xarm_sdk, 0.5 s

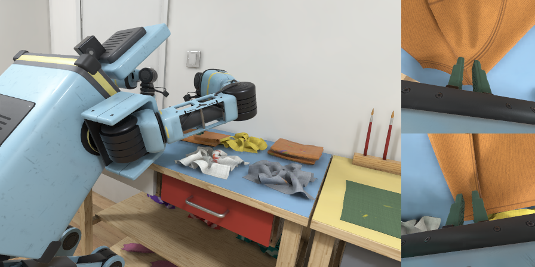R 568 -209 829, 1 0 -100, 99 13 1, 15. L 559 82 829, 0 -1 -100, -90 -44 0, 16. Base. Camera -298 -696 1058, 85 47 -23, 50 -86 9
right.set_servo_cartesian([568.1, -209.3, 829.2, 179.3, 0.1, 97.4])
right.set_gripper_position(120)
left.set_servo_cartesian([559.2, 82.5, 829.2, -180.0, -0.4, -64.2])
left.set_gripper_position(125)
base.move(0.0, 0.0, 0.0)

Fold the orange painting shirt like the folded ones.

right.set_servo_cartesian([553.9, -201.5, 821.1, 179.4, 0.0, 97.9])
left.set_servo_cartesian([531.8, 86.8, 822.0, -180.0, -0.3, -81.6])
left.set_gripper_position(102)
base.move(0.0, -0.1, 0.0)
